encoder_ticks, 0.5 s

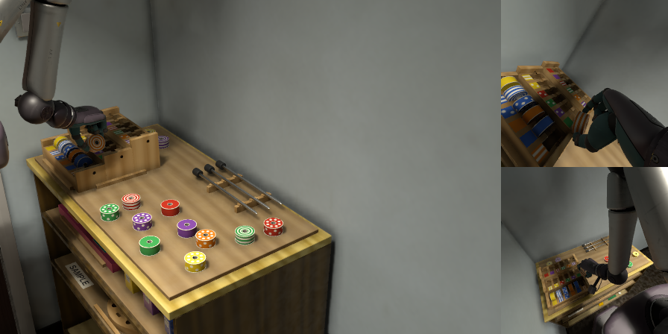R joints -2 52 7 143 -12 -69 -7, 401 120 143, 29 17 -94, 88 33 33, 27, tips 15 16 124, 15 73 126, 7 44 65, -10 41 59, -21 41 53. Torso joints 721. Base. Camera -114 -1224 784, 54 70 -46, 79 -61 0
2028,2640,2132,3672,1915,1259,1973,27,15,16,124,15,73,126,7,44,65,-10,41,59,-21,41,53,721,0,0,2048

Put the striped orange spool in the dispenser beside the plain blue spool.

2080,2793,2157,3627,1848,1162,2093,12,16,23,124,16,66,125,7,44,65,-11,42,58,-21,40,53,721,0,0,2048
